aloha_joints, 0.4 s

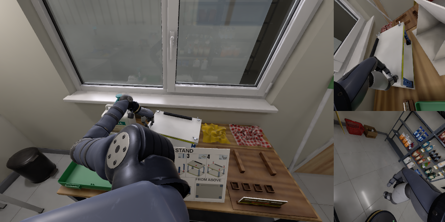R joints 88 9 -101 71 70 -110 142, 588 -104 307, 0 -1 -100, 13 -99 1, 7, tips 15 31 125, 16 62 125, 6 44 75, -9 41 66, -21 39 59. L joints -49 34 72 87 88 -77 -62, 142 663 214, -1 0 -100, -100 8 1, 0, tips 32 -40 122, 16 -58 125, 7 -44 70, -10 -41 62, -22 -40 56. Torso joints 834. Base. Head 72 39. Camera 77 83 797, 24 74 -63, 95 -31 0
[-0.847, 0.586, 1.252, 1.523, 1.539, -1.342, -1.085, 0.00, 0.032, -0.040, 0.122, 0.016, -0.058, 0.125, 0.007, -0.044, 0.070, -0.010, -0.041, 0.062, -0.022, -0.040, 0.056, 1.539, 0.165, -1.758, 1.244, 1.220, -1.914, 2.487, 0.07, 0.015, 0.031, 0.125, 0.016, 0.062, 0.125, 0.006, 0.044, 0.075, -0.009, 0.041, 0.066, -0.021, 0.039, 0.059, 0.834, 0.000, 0.000, 0.000, 1.257, 0.681]

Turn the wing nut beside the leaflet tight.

[-0.846, 0.497, 1.261, 1.648, 1.422, -1.233, -0.838, 0.07, 0.018, -0.030, 0.125, 0.015, -0.062, 0.126, 0.007, -0.043, 0.074, -0.010, -0.041, 0.064, -0.021, -0.040, 0.059, 1.539, 0.166, -1.758, 1.245, 1.220, -1.914, 2.487, 0.07, 0.015, 0.031, 0.124, 0.016, 0.062, 0.125, 0.006, 0.044, 0.075, -0.009, 0.041, 0.065, -0.021, 0.039, 0.059, 0.834, 0.000, 0.000, 0.001, 1.255, 0.681]
